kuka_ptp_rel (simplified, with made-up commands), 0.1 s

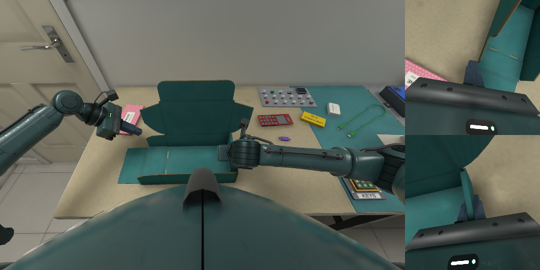R joints 51 36 -87 118 21 -83 83, 425 -99 26, 54 1 -84, 2 -100 1, 9. L joints 32 53 -38 94 92 -67 -61, 479 227 76, 17 -63 -76, -98 -20 -5, 0. Torso joints 416. Base. Head 0 52. Camera 103 0 537, 62 0 -79, 0 -100 0

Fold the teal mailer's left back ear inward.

R: PTP_REL {A1 0.02, A2 0.00, A3 0.01, A4 0.04, A5 0.02, A6 -0.05, A7 0.00}
R: GRIP(6.9)
L: PTP_REL {A1 0.92, A2 -1.87, A3 -1.70, A4 -1.78, A5 -0.78, A6 0.55, A7 -0.41}
